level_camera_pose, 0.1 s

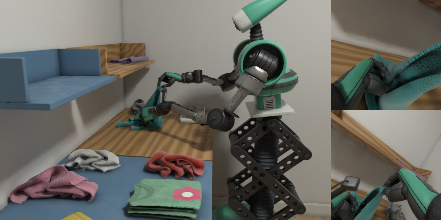R -32 282 1736, -70 70 12, -67 -70 24, 0, tips 11 45 122, 18 54 125, 1 52 124, -10 43 56, -22 41 51. L -100 451 1720, -6 57 82, 100 0 7, 20, tips 15 -30 124, 24 -66 126, 6 -64 126, -10 -40 66, -22 -39 60. Base. Camera 511, 0 23 97, 100 0 0
R492571684430570512433430524000t500500500i500500500m500500500r500500500l500500500 L475613680494557582600500507020t500500500i500500500m500500500r500500500l500500500 B500500500

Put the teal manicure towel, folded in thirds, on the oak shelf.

R492571684430570512433429524000t508526486i502483492m503488493 L475613680494557582600500507012t500497500i500506500m500506500
